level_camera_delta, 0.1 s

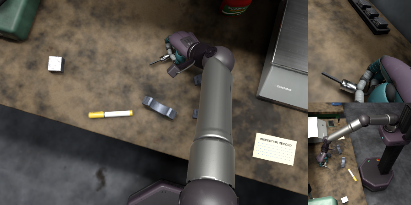R 58 847 260, -20 98 -9, -41 0 91, 0, tips 17 38 106, 19 52 109, 7 45 63, -10 43 56, -22 42 51. Camera 864, 1 99 13, 100 -1 0

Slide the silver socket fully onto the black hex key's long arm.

R450496473500483500501t500509495i502491494m500500500r500500500l500500500
